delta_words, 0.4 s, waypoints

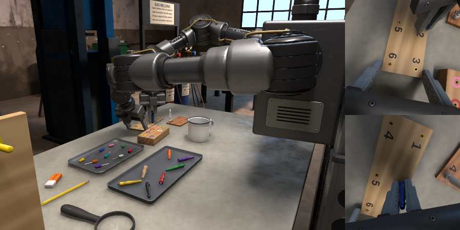R -88 374 1145, 0 100 0, 98 0 19, 11. L -148 380 1064, 21 85 49, 92 0 -39, 75. Base. Camera 397, 0 29 96, 100 0 0

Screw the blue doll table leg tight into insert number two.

R right 0 cw 23 close 2 L right 0 tipaway 0 close 5 B500500501
